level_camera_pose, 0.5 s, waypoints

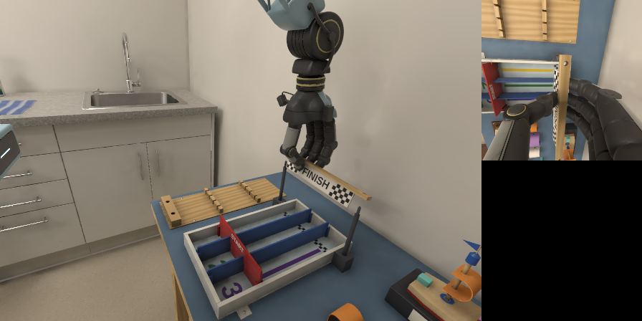R 175 243 541, 12 99 5, 87 -12 48, 6, tips 0 -15 174, 30 14 177, 0 14 178, -30 15 177. Camera 1217, 3 42 91, 100 -6 0
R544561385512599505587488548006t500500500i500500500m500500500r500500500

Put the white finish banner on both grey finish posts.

R543570385512599505586488549000t500521490i500488495m500486495r500488495
